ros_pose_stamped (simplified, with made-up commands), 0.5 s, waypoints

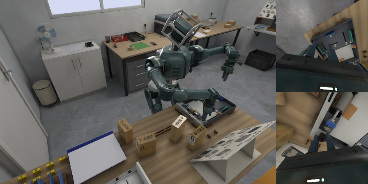R 450 -50 870, 0 0 -100, -68 74 0, 25. L 297 314 991, 0 0 -100, 76 -65 0, 35. Base. Camera 879 -807 1673, -70 38 -61, 49 87 -2
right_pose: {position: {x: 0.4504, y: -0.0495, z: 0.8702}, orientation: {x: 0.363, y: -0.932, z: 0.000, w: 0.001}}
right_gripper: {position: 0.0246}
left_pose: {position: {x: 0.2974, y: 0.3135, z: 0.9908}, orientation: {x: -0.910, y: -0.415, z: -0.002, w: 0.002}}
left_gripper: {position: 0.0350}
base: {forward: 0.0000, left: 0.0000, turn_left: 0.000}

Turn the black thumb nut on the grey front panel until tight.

right_pose: {position: {x: 0.4509, y: -0.0498, z: 0.8700}, orientation: {x: -0.205, y: -0.979, z: 0.001, w: 0.000}}
right_gripper: {position: 0.0000}
left_pose: {position: {x: 0.2977, y: 0.3138, z: 0.9904}, orientation: {x: -0.910, y: -0.415, z: -0.002, w: 0.004}}
base: {forward: -0.0001, left: -0.0001, turn_left: 0.000}
